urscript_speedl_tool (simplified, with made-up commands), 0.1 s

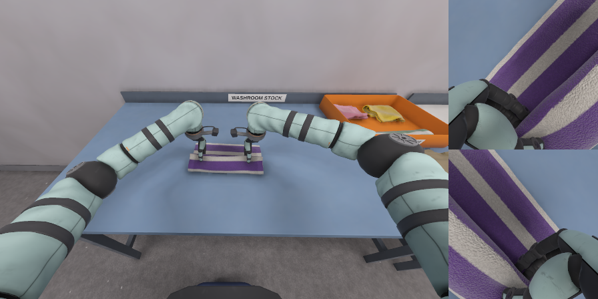R 94 456 382, -1 88 -47, 2 47 88, 16, tips 13 24 104, 18 52 105, 3 52 105. L -90 455 389, -1 88 -47, -2 -47 -88, 15, tips 13 -24 104, 18 -51 105, 3 -52 105. Base. Head 0 34. Camera 1296, 0 73 69, 100 0 0

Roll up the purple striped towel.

right: speedl(in_tool([-0.001, 0.032, -0.004, 0.09, 0.00, 0.01]), a=5)
right: rq_move(215)
right: set_thumb([0.000, 0.000, 0.000])
right: set_index([0.000, 0.000, 0.000])
right: set_middle([0.000, 0.000, 0.000])
left: speedl(in_tool([-0.002, -0.028, 0.004, -0.10, 0.00, 0.00]), a=5)
left: rq_move(216)
left: set_thumb([0.000, 0.000, 0.000])
left: set_index([0.000, 0.000, 0.000])
left: set_middle([0.000, 0.000, 0.000])
set_base([0.000, 0.000, 0.00])
set_head([0.00, 0.00])
